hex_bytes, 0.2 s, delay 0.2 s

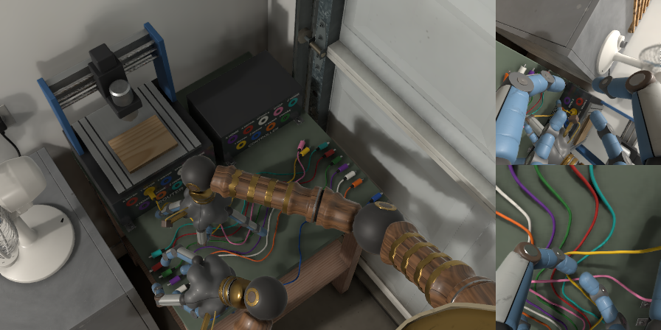R -144 1461 660, 1 100 0, 20 0 98, 12, tips 0 -16 163, 141 0 162, 0 16 163, -143 0 160. L -204 1270 445, -73 59 35, -65 -42 -64, 62, tips 0 41 179, 40 0 179, 0 -41 178, -41 0 179. Base. Camera 2301, -3 87 50, 100 3 0

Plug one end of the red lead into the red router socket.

7FA8036C3800800800ED980080080080080080080080080080F800815800800800800800800AE9800800800800800800800800800800800800800800800
